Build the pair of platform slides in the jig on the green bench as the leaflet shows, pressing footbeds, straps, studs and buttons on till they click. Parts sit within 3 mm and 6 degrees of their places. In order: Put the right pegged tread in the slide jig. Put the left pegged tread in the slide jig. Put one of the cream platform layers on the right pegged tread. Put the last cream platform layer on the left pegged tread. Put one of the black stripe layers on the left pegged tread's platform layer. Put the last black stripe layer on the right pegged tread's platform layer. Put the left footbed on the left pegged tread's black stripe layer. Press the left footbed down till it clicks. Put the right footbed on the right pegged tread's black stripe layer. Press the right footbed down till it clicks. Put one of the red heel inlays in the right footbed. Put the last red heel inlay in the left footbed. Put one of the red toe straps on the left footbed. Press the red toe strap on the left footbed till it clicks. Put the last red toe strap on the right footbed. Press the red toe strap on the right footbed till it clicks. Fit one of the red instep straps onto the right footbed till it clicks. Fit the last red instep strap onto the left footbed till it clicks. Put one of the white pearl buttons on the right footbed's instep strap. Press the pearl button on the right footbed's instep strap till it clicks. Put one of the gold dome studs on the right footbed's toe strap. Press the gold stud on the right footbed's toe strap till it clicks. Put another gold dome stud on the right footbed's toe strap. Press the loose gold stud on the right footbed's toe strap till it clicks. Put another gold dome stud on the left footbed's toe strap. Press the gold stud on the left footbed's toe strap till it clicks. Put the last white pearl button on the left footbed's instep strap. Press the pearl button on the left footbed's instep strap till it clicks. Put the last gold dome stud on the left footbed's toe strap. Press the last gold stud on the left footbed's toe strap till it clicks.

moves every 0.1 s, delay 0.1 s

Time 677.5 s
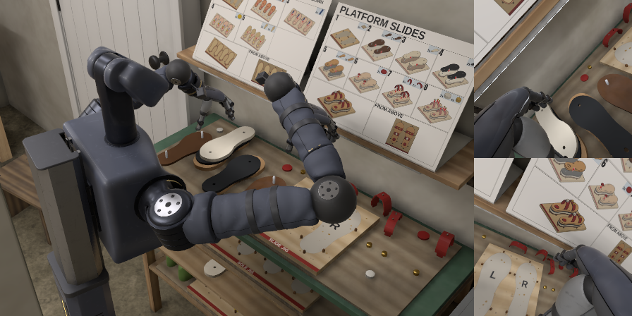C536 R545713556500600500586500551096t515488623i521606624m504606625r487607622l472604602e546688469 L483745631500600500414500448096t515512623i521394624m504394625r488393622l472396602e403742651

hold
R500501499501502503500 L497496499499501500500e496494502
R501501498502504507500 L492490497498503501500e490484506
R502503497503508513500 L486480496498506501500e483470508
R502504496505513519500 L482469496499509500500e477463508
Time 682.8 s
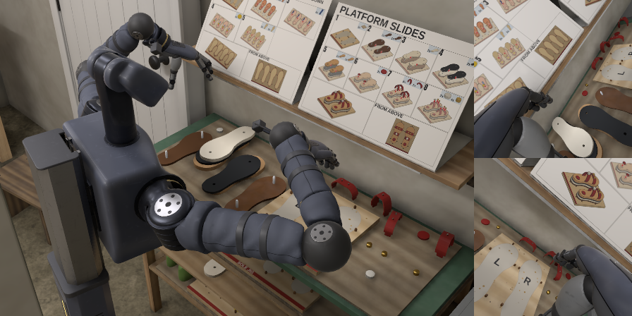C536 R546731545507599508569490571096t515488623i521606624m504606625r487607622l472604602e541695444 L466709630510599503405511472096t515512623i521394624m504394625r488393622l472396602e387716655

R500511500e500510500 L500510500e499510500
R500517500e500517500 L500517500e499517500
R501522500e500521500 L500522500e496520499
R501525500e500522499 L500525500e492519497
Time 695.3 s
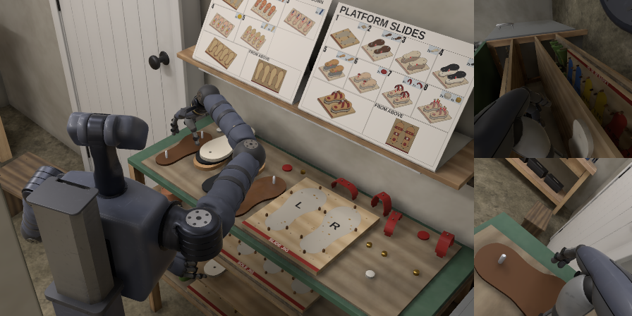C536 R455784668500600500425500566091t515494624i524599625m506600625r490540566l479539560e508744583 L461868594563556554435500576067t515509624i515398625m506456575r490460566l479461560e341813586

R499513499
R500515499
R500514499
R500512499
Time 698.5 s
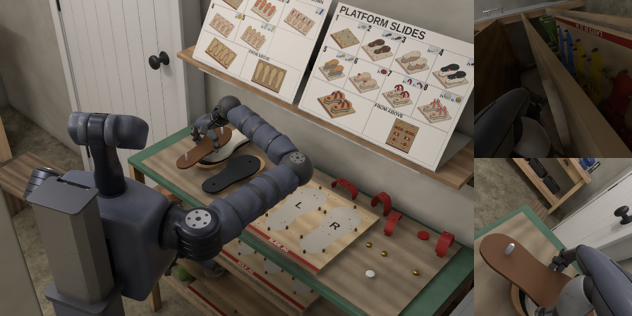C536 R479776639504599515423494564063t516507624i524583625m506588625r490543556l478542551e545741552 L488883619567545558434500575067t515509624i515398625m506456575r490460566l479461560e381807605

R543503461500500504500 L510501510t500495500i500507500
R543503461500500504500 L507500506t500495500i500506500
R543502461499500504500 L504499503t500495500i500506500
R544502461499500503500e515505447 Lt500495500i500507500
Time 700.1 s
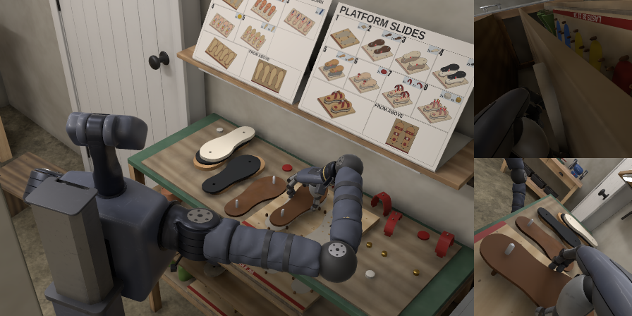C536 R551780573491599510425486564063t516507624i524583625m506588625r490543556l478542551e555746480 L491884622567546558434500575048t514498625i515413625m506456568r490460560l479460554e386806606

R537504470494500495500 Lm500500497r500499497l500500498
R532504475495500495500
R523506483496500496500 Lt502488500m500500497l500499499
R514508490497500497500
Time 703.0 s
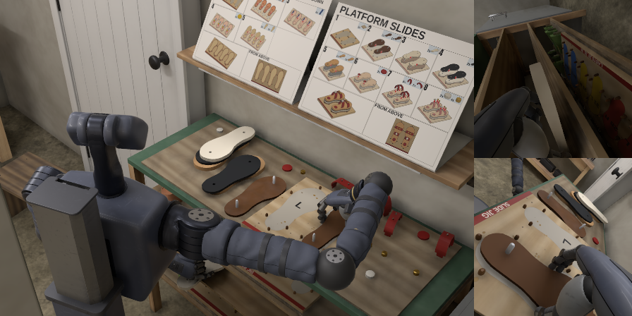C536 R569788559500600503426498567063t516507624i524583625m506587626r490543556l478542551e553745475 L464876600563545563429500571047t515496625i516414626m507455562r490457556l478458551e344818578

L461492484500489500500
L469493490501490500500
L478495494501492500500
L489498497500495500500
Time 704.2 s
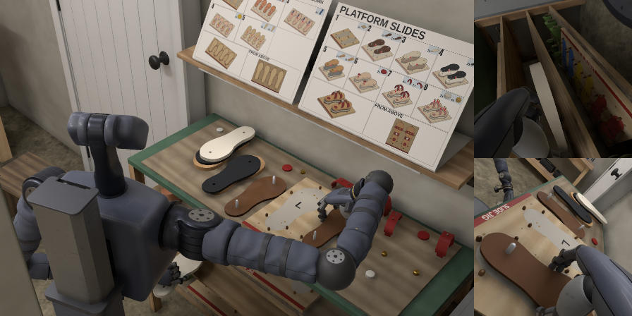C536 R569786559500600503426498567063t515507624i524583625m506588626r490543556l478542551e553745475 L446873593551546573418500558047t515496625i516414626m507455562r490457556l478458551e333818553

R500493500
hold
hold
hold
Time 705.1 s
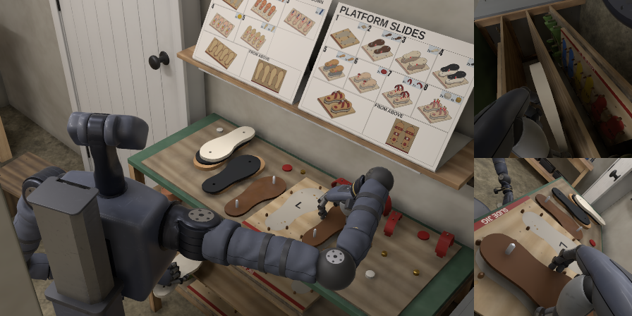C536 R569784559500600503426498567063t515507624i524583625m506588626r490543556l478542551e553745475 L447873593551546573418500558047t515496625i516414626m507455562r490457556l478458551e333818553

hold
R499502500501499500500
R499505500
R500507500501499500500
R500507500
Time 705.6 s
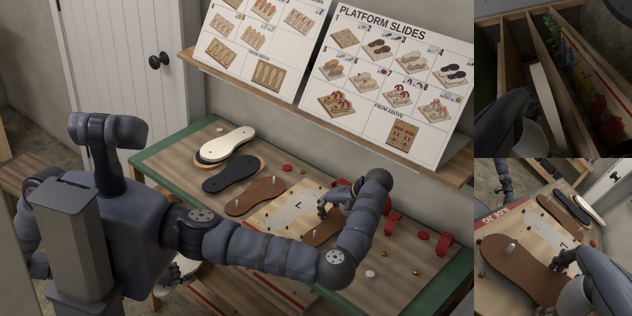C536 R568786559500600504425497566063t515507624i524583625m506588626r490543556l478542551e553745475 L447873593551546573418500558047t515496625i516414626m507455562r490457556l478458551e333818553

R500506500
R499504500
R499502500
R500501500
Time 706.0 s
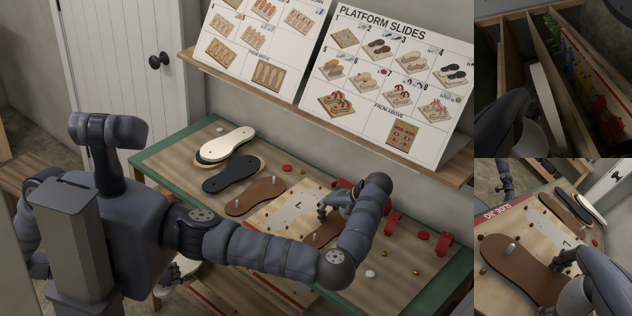C536 R568788559500600504425497566063t515507624i524583625m506588626r490543556l478542551e553745475 L447873593551546573418500558047t515496625i516414626m507455562r490457556l478458551e333818553

R500501500
hold
hold
R500500500t500509500i500496500m500496499
Rt500503500i500499500m500499500
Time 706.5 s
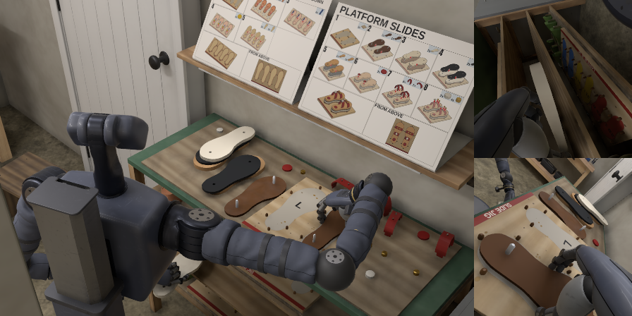C536 R568788559500600504425497566063t515507624i524583625m506588626r490543556l478542551e553745475 L446873593551546573418500558047t515496625i516414626m507455562r490457556l478458551e333818553

Rt500499500i500501500m500501500
Rt500498500i500502500m500502500
Rt500497500i500503500m500503500
Rt500496500i500504500m500504500
Rt500488500i500514500m500511500r500498504l500498504
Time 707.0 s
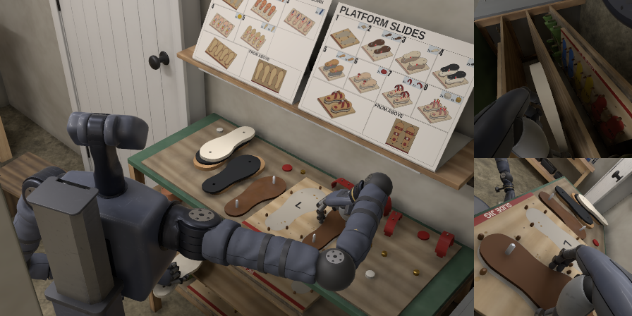C536 R568788559500600504425497566069t515504624i524586625m506591626r490543556l478542551e553745475 L446873593551546573418500558047t515496625i516414626m507455562r490457556l478458551e333818553

R500498500t500485499i500514500m500510500r500499504l500499503
R498493501t500491500m500506500r500498507l501498506
R495487503501501500500t500499500i500502500l500500503
R487485507501503500500r500500504l500500503
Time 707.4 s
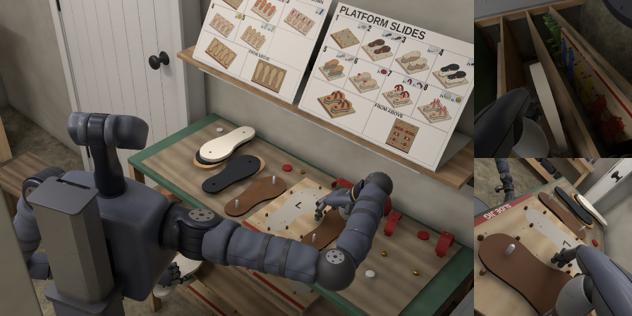C536 R568786559500600505425497566095t515491624i524600625m506601626r490541562l478540556e553744475 L447873593551546573418500558047t515496625i516414626m507455562r490457556l478458551e333818553

R479487512501504499500r500500502l500500502
R470491520501504499500r500500502
R463493527501504500500
R459495532500504500500r500500502l501500501
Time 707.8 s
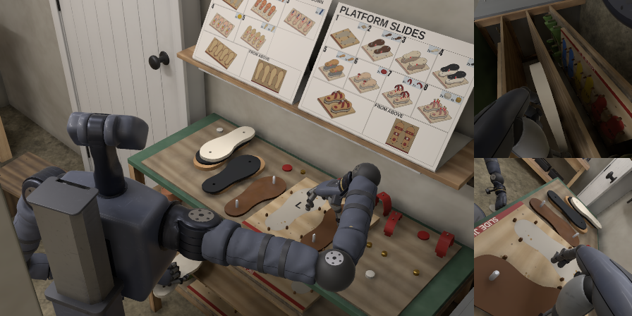C536 R558781566501600506429497570092t515494624i524600626m506601626r490541565l478540558e553744476 L447873593551546573418500558047t515496625i516414626m507455562r490457556l478458551e333818553

R459497534500504500500
R459497535499503501500
R458497534498502501500l500499501e509501533 Le500500501
R458498535498502500500
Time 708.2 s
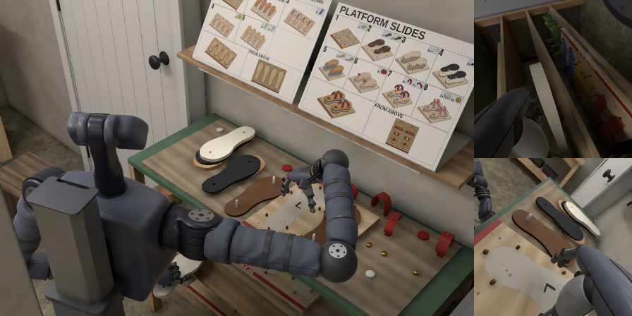C536 R540780581501600504432498574092t515494624i524600626m506601626r490541566l479540559e557746488 L447873593551546573418500558047t515496625i516414626m507455562r490457556l478458551e333818553

R459498535499503500500
R461499533499502501500
R464500531499502501500
R471503525499502501500
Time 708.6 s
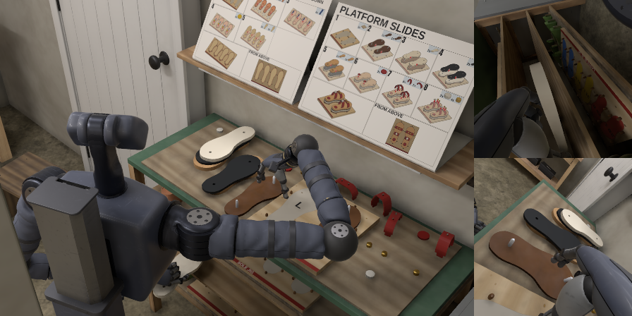C536 R523779596500600501435499576092t515494624i524600626m506601626r490541566l479539560e559747506 L447873593551546573418500558047t515496625i516414626m507455562r490457556l478458551e333818553

R478506518
R487509510
R494512504500500500500
R498508501
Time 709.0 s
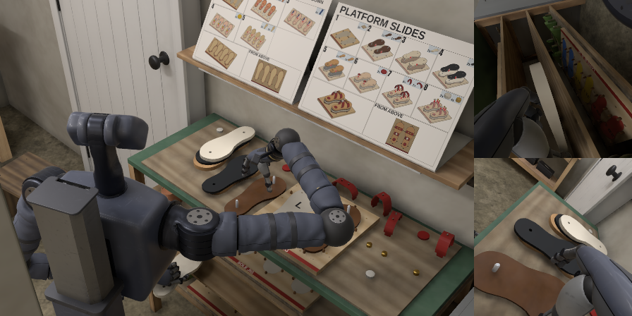C536 R514783603500600500436500577092t515494624i524600626m506601626r490541566l479539560e559748513 L446873593551546573418500558047t515496625i516414626m507455562r490457556l478458551e333818553

hold
R500500500
hold
R500501500
R500507499
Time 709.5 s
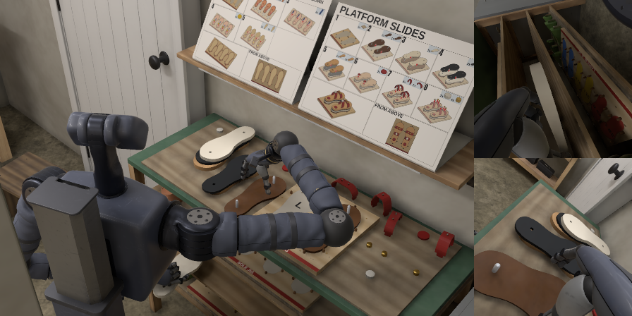C536 R514784603500600500436500577092t515494624i524600626m506601626r490541566l479539560e559748513 L447873593551546573418500558047t515496625i516414626m507455562r490457556l478458551e332818553

R501513499
R501515499
R500514500
R500512500
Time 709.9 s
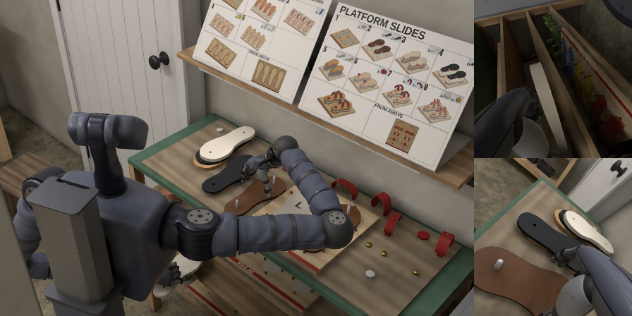C536 R514789602500600500436500577092t515494624i524600626m506601626r490541566l479539560e559750512 L447873593551546573418500558047t515496625i516414626m507455562r490457556l478458551e332818553

R500509500t500505500i500497500m500497500
R500507500t500513500i500489500m500489500
R500505500i500489500m500489500
Rt500505500i500491500m500499500
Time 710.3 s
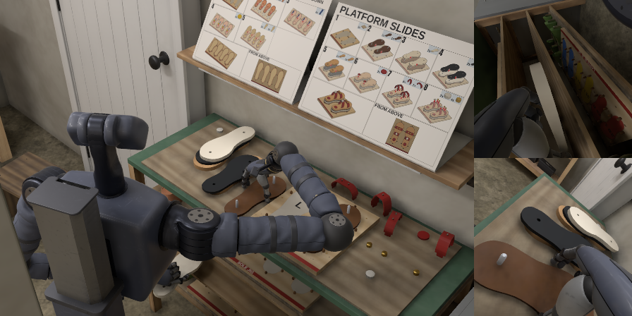C536 R514793603500600500436500577079t515501624i524592626m506597626r490541566l479539560e559751512 L446873593551546573418500558047t515496625i516414626m507455562r490457556l478458551e332818553

Rt500512501i499499501m500494500r500500498l500500499
Rt501526500i499493501m500487500r500500497l501500497
Rt502538496i498486500m500480498
Ri499485500r500500497l501501497
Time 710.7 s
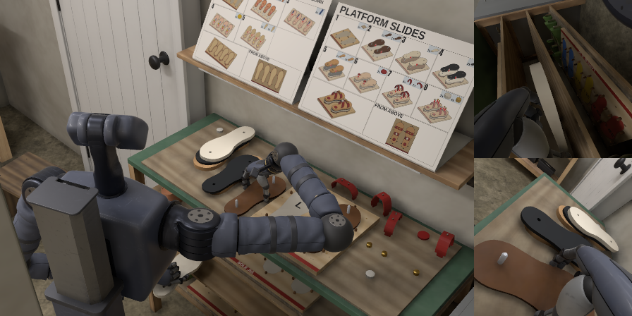C536 R514793602500600501436499577075t515504625i524591626m506596625r490541564l479539558e559751511 L446873593551546573418500558047t515496625i516414626m507455562r490457556l478458551e333818553

Rt502536495i499483500m500478498r500500497l501500497
Rt501536494i499482499m500478498
Ri499481498m500478497r500500497l500500498
Rt501535493i499481498m499478497l500500498
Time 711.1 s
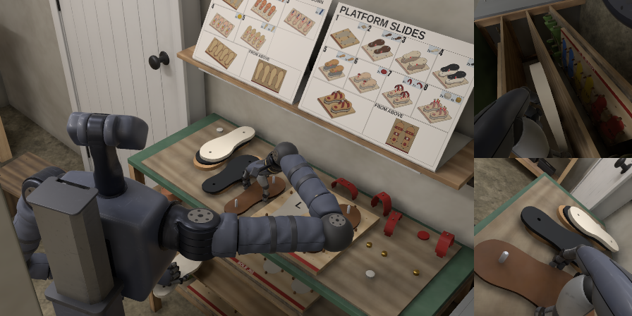C536 R514793603500600500436500577068t516508625i524588626m506593625r490540561l480539555e559751512 L446873593551546573418500558047t515496625i516414626m507455562r490457556l478458551e333818553

Rt501531495i499485499m499481498r500500497l500500498
Rt501523497i499491500m500488499l500501498
Rt500517498i499494500m500491499r500501497
R500499500t500514499i499495500m500492500l500501499
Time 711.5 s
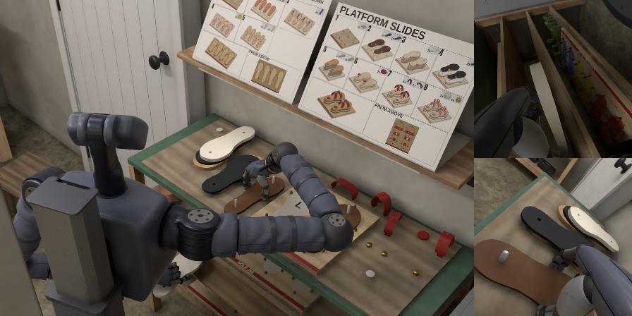C536 R514793602500600500436500577063t515510625i524585626m506590625r490540558l479540552e559751511 L446873593551546573418500558047t515496625i516414626m507455562r490457556l478458551e333818553

R501492500t500512499l500501499e500495501
R503484499501499499500t500510500i500496500r499501499e500491500
R508477495501498498500t500507500i500498500m500494500l500501499
R513474490501497499500r499502499
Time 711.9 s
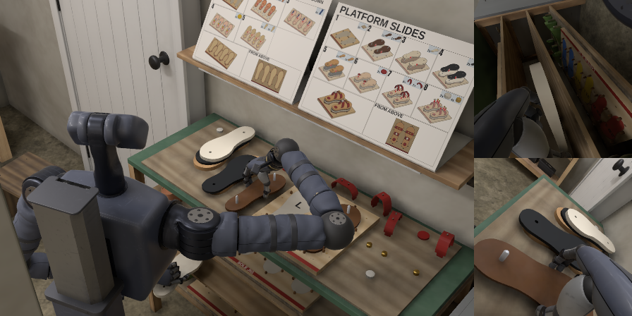C536 R516787602501600501435500576063t515509625i524585626m506589626r490542556l478541551e559749511 L447873593551546573418500558047t515496625i516414626m507455562r490457556l478458551e333817554

R523478485501499501500t500511499i500495500m500492499
R531485480501501502500
R539494474502503504500
R542500470502504505500
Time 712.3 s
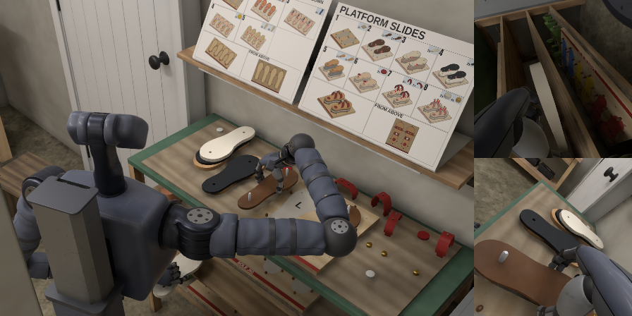C536 R528781593498600503435496576063t515509624i524585626m506589625r490543556l478541551e559747498 L446873593551546573418500558047t515496625i516414626m507455562r490457556l478458551e333817554

R539503474500501502500
R532503481497498498500
R521505489497498497500
R512507494497498497500
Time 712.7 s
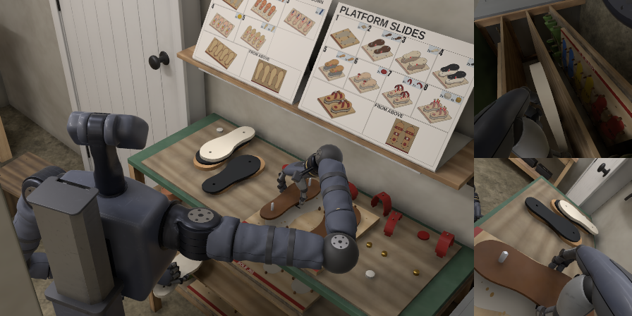C536 R542782584498600502435497576063t515509624i524585626m506589625r490543556l478541551e557747489 L447873593551546573418500558047t515496625i516414626m507455562r490457556l478458551e333817554

R505505497498499498500
hold
R500500500
hold
hold
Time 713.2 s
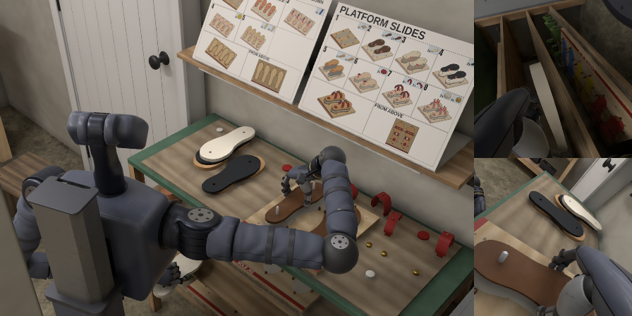C536 R544784583500600500435500576063t515509624i524585626m506589625r490543556l478541551e557747489 L447873593551546573418500558047t515496625i516414626m507455562r490457556l478458551e333817554

R500500499t501512499
R501501499501499500500
R501503499
R500504499
R499505500
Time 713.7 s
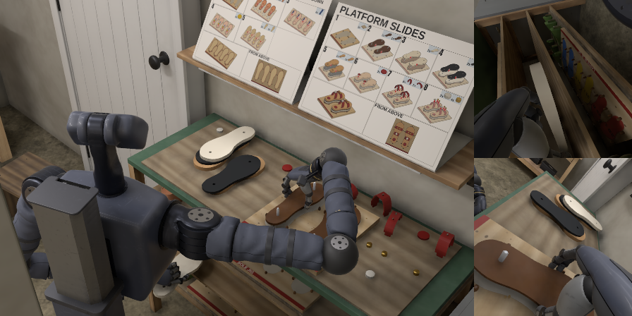C536 R544785583500600501434499575063t515509624i524585626m506589625r490543556l478541551e557747489 L447873593551546573418500558047t515496625i516414626m507455562r490457556l478458551e333817554

R500506500
R500506500
R500505500
R499503500
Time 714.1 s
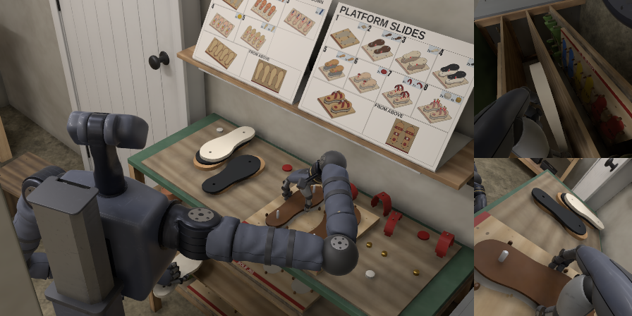C536 R544788583500600501434499575063t515509624i524585626m506589625r490543556l478541551e557747488 L447873593551546573418500558047t515496625i516414626m507455562r490457556l478458551e333817554

R499502500
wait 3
R500499500t500506500i500498500m500496500
Rt500499500i500499500m500499500
Rt500498500i500502500m500502500
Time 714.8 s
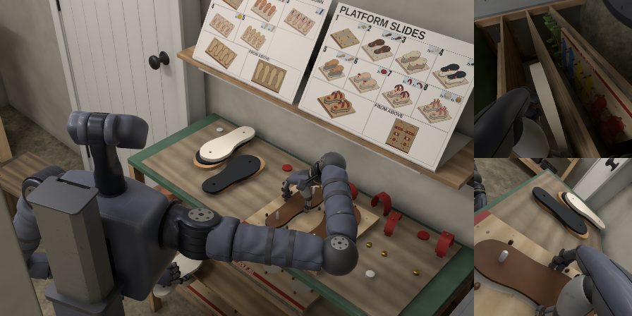C536 R544788583500600501434499575064t515508624i524585626m506589626r490543556l478541551e557747488 L447873593551546573418500558047t515496625i516414626m507455562r490457556l478458551e333817554

R500499500t500498500i500503500m500503500
Rt500497500i500505500m500504500
Rt500491500i500508500m500507500r500499502l500499501
Rt500487500i500512500m500511500r501497503l501498505
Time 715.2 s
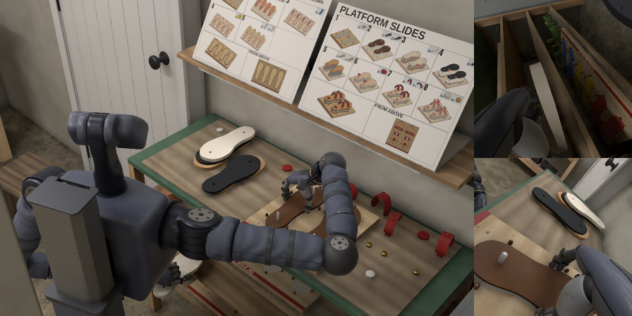C536 R544788583500600501434499575074t515504624i524590626m506594626r490543556l478541551e557747488 L447873593551546573418500558047t515496625i516414626m507455562r490457556l478458551e333817554

R500499500m500507500r500499505l500499504
R498492502m500503500r500499503l501498504
R496485505501500501500t500498500i499502500r500501505l500499504
R490485513503500502500r500499505l501499504
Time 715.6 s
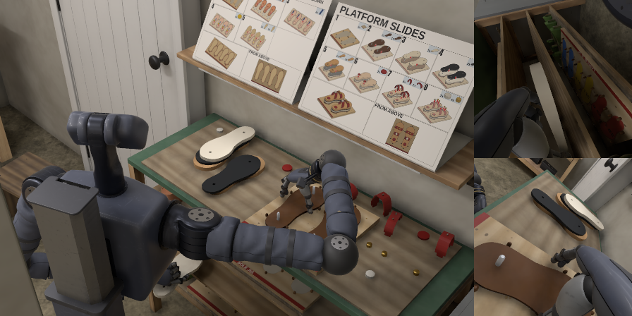C536 R543785584499600502434498575093t515493624i524600626m506601626r490541561l478539556e557747489 L447873593551546573418500558047t515496625i516414626m507455562r490457556l478458551e333817554

R484487521504500504500r500499505l500501503
R477491532504499505500m500501500l501500502
R472494541504499505500e504502536
R469496545503498504500e502502544
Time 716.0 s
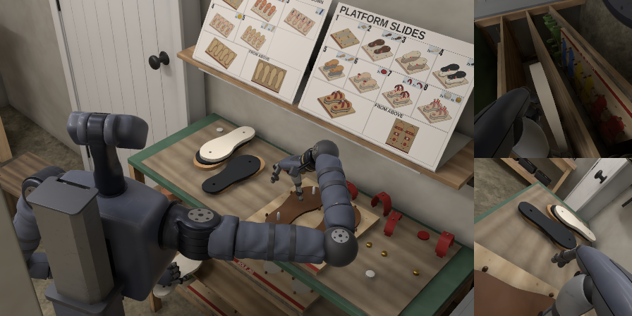C536 R534781598493599507434490574094t515492624i523601626m506601626r490540566l479539560e559748501 L447873593551546573418500558047t515496625i516414626m507455562r490457556l478458551e333817554

R469497547502498502500e500500547
R468499549501498501500
R467499549501497501500
R466500550501497501500
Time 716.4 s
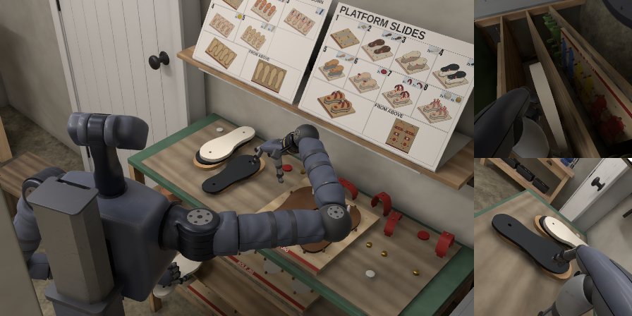C536 R520780619490599508431487571094t515492624i523601626m506602626r490540566l479539560e557749523 L446873593551546573418500558047t515496625i516414626m507455562r490457556l478458551e332818553

R466501551501497500500
R465501551501498500500
R465501551501498500500e474498554
R467502550501498500500e470496552
